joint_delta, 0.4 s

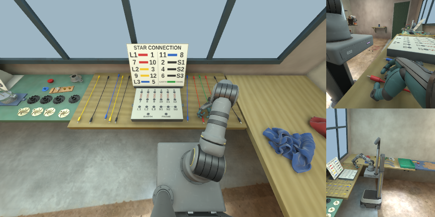R joints 18 59 -13 77 24 101 -114, 347 -116 13, -70 -1 -71, -1 100 0, 17, tips 14 19 90, 14 60 91, 6 37 62. Torso joints 525. Base. Head 0 57. Camera 10 158 664, 54 0 -84, 0 -100 0

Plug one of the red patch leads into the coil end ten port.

R497495501540501470494493t501505500i500495500m500500500 E499500
